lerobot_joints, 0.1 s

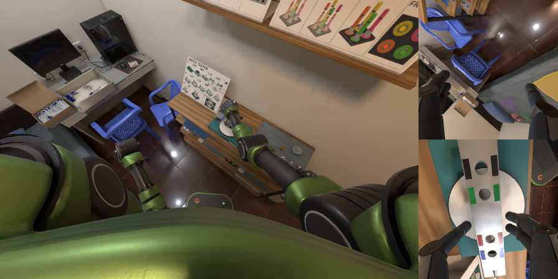R joints -16 37 38 -37 -55 -113, 683 -105 106, -4 0 -100, -81 58 3, 59, tips 0 -39 146, 12 38 147, -12 38 146. L joints 35 -18 124 -26 -106 -32, 327 462 215, 42 39 -82, -90 5 -44, 126, tips 0 75 145, 12 -74 147, -12 -74 147. Torso joints 816. Base. Camera 96 6 981, 44 4 -90, 8 -100 0
{"right_j1.pos": -15.8, "right_j2.pos": 36.8, "right_j3.pos": 37.7, "right_j4.pos": -36.9, "right_j5.pos": -55.3, "right_j6.pos": -112.8, "right_grip.pos": 47, "right_thumb_x.pos": 0.0, "right_thumb_y.pos": -38.7, "right_thumb_z.pos": 145.7, "right_index_x.pos": 11.5, "right_index_y.pos": 38.1, "right_index_z.pos": 146.8, "right_middle_x.pos": -11.5, "right_middle_y.pos": 37.5, "right_middle_z.pos": 146.3, "left_j1.pos": 35.2, "left_j2.pos": -17.7, "left_j3.pos": 124.1, "left_j4.pos": -25.5, "left_j5.pos": -105.8, "left_j6.pos": -32.2, "left_grip.pos": 100, "left_thumb_x.pos": 0.0, "left_thumb_y.pos": 75.2, "left_thumb_z.pos": 145.4, "left_index_x.pos": 11.5, "left_index_y.pos": -74.0, "left_index_z.pos": 146.6, "left_middle_x.pos": -11.5, "left_middle_y.pos": -74.0, "left_middle_z.pos": 146.6, "t1.pos": 815.8, "forward.pos": 0.0, "left.pos": 0.0, "turn_left.pos": 0.0}

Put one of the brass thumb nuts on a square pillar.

{"right_j1.pos": -15.8, "right_j2.pos": 36.1, "right_j3.pos": 40.0, "right_j4.pos": -36.3, "right_j5.pos": -56.6, "right_j6.pos": -114.0, "right_grip.pos": 47, "right_thumb_x.pos": 0.0, "right_thumb_y.pos": -38.6, "right_thumb_z.pos": 145.8, "right_index_x.pos": 11.5, "right_index_y.pos": 38.4, "right_index_z.pos": 146.8, "right_middle_x.pos": -11.5, "right_middle_y.pos": 38.3, "right_middle_z.pos": 146.3, "left_j1.pos": 35.2, "left_j2.pos": -17.7, "left_j3.pos": 124.1, "left_j4.pos": -25.5, "left_j5.pos": -105.8, "left_j6.pos": -32.2, "left_grip.pos": 100, "left_thumb_x.pos": 0.0, "left_thumb_y.pos": 75.2, "left_thumb_z.pos": 145.4, "left_index_x.pos": 11.5, "left_index_y.pos": -74.1, "left_index_z.pos": 146.5, "left_middle_x.pos": -11.5, "left_middle_y.pos": -74.1, "left_middle_z.pos": 146.5, "t1.pos": 815.8, "forward.pos": 0.1, "left.pos": 0.0, "turn_left.pos": 0.0}
